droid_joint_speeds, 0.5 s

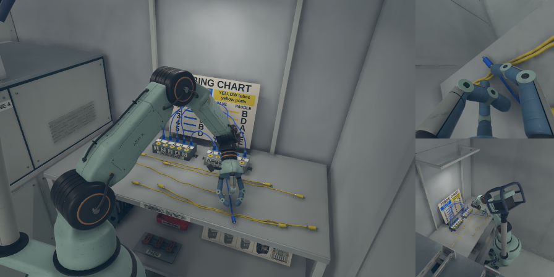R joints 28 41 92 -33 78 -31, 281 -330 49, -71 -29 -64, 60 23 -77, 28, tips 0 28 102, 17 10 146, -16 9 146. Torso joints 252. Base. Camera -447 -423 712, 84 22 -49, 28 -96 4

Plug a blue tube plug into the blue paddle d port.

[0.09, 0.00, 0.17, -0.08, -0.18, 0.04, 0.80, 0.000, 0.000, 0.000, 0.000, 0.000, 0.000, 0.000, 0.000, 0.000, 0.000, 0.000, 0.000, 0.000]
